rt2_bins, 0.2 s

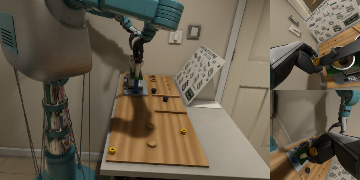R 389 -197 225, 0 -1 -100, 42 91 -1, 37, tips 15 21 124, 21 73 126, 4 72 126. L 562 -17 226, -1 1 -100, -88 48 1, 36, tips 15 -21 125, 22 -72 126, 4 -72 125. Base. Camera -442 -932 532, 68 61 -41, 69 -72 7

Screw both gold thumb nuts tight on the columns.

0 128 128 128 129 129 200 159 128 128 128 129 127 128 128 128 128 128 128 127 128 129 210 160 128 128 128 128 128 128 128 128 128 128 128 128
